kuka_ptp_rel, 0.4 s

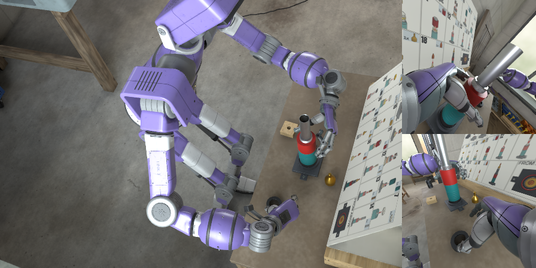R joints 33 51 -18 86 105 -70 -34, 393 -246 52, -39 48 -79, 76 65 2, 52, tips 15 1 125, 15 93 125, 6 44 74, -10 40 66. L joints 48 16 -27 83 95 -69 0, 436 -49 137, -59 -73 -34, -78 63 -1, 96, tips 15 12 123, 24 -106 124, 6 -106 125, -10 -41 66. Torso joints 433. Base. Camera 709 -817 1527, -38 42 -82, 91 35 -23

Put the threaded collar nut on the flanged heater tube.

R: PTP_REL {A1 -2.78, A2 -0.18, A3 1.21, A4 -2.07, A5 1.73, A6 0.00, A7 -3.06}
R: GRIP(51.7)
L: PTP_REL {A1 -0.02, A2 0.00, A3 -0.01, A4 0.05, A5 -0.02, A6 0.02, A7 0.03}
